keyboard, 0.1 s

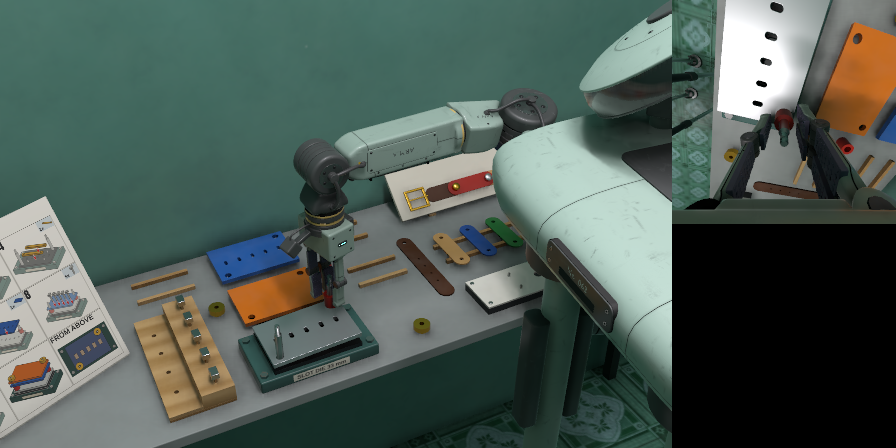R -54 910 1130, 0 100 1, -63 0 78, 32. Base. Camera 1774, -3 57 82, 100 5 0

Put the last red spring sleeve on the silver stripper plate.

> a1 r21 w2 z6
